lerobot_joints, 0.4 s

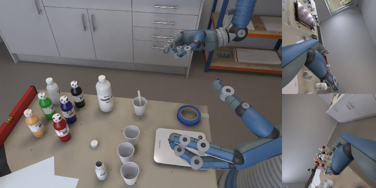R joints 124 32 7 127 -28 68 76, 705 -254 276, 64 76 -11, 71 -64 -30, 40, tips 27 24 198, 28 110 200, 11 70 120, -19 64 107. L joints 135 -3 7 144 8 93 107, 646 211 406, 83 -55 10, -55 -77 32, 154, tips 26 17 196, 37 -167 199, 7 -168 200, -22 -169 194. Torso joints 293. Camera 748 563 808, 9 -70 -71, -99 -13 0
{"right_j1.pos": 123.6, "right_j2.pos": 31.8, "right_j3.pos": 7.0, "right_j4.pos": 127.2, "right_j5.pos": -27.5, "right_j6.pos": 67.8, "right_j7.pos": 75.8, "right_grip.pos": 26, "right_thumb_x.pos": 26.6, "right_thumb_y.pos": 24.3, "right_thumb_z.pos": 198.0, "right_index_x.pos": 27.7, "right_index_y.pos": 109.8, "right_index_z.pos": 199.7, "right_middle_x.pos": 11.1, "right_middle_y.pos": 70.2, "right_middle_z.pos": 119.5, "right_ring_x.pos": -18.5, "right_ring_y.pos": 64.4, "right_ring_z.pos": 106.7, "left_j1.pos": 134.6, "left_j2.pos": -2.6, "left_j3.pos": 6.8, "left_j4.pos": 143.9, "left_j5.pos": 8.4, "left_j6.pos": 93.3, "left_j7.pos": 106.9, "left_grip.pos": 100, "left_thumb_x.pos": 26.4, "left_thumb_y.pos": 17.3, "left_thumb_z.pos": 196.4, "left_index_x.pos": 37.1, "left_index_y.pos": -167.0, "left_index_z.pos": 198.5, "left_middle_x.pos": 7.0, "left_middle_y.pos": -167.6, "left_middle_z.pos": 199.6, "left_ring_x.pos": -22.1, "left_ring_y.pos": -168.6, "left_ring_z.pos": 193.7, "t1.pos": 293.1}

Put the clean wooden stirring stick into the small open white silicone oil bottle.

{"right_j1.pos": 120.4, "right_j2.pos": 21.0, "right_j3.pos": 12.5, "right_j4.pos": 119.7, "right_j5.pos": -6.6, "right_j6.pos": 56.3, "right_j7.pos": 74.4, "right_grip.pos": 13, "right_thumb_x.pos": 26.6, "right_thumb_y.pos": 40.8, "right_thumb_z.pos": 198.1, "right_index_x.pos": 27.9, "right_index_y.pos": 104.1, "right_index_z.pos": 199.8, "right_middle_x.pos": 11.1, "right_middle_y.pos": 70.3, "right_middle_z.pos": 119.5, "right_ring_x.pos": -18.4, "right_ring_y.pos": 64.6, "right_ring_z.pos": 107.4, "left_j1.pos": 134.4, "left_j2.pos": -2.6, "left_j3.pos": 6.7, "left_j4.pos": 143.9, "left_j5.pos": 8.2, "left_j6.pos": 93.5, "left_j7.pos": 107.0, "left_grip.pos": 100, "left_thumb_x.pos": 26.4, "left_thumb_y.pos": 17.3, "left_thumb_z.pos": 196.4, "left_index_x.pos": 37.1, "left_index_y.pos": -167.0, "left_index_z.pos": 198.5, "left_middle_x.pos": 7.0, "left_middle_y.pos": -167.6, "left_middle_z.pos": 199.6, "left_ring_x.pos": -22.1, "left_ring_y.pos": -168.6, "left_ring_z.pos": 193.7, "t1.pos": 293.7}
